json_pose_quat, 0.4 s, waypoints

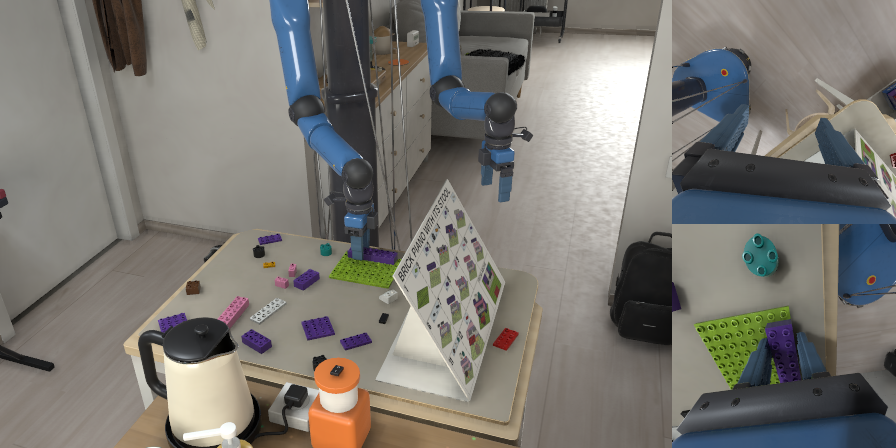R 460 -153 34, 0 0 -100, -79 61 0, 37. L 481 216 156, 0 0 -100, 100 -5 0, 94. Base. Camera 1867 -564 938, -85 21 -49, 27 96 -6
{"right": {"position": [0.460, -0.153, 0.034], "rotation": [0.002, -0.443, 0.896, -0.002], "gripper": 0.037}, "left": {"position": [0.481, 0.216, 0.156], "rotation": [0.000, -0.723, -0.690, -0.002], "gripper": 0.094}, "base": [0.000, 0.000, 0.000]}

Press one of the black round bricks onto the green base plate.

{"right": {"position": [0.460, -0.153, 0.049], "rotation": [-0.001, -0.441, 0.898, -0.002]}, "left": {"position": [0.482, 0.216, 0.156], "rotation": [-0.003, -0.723, -0.690, 0.000]}}
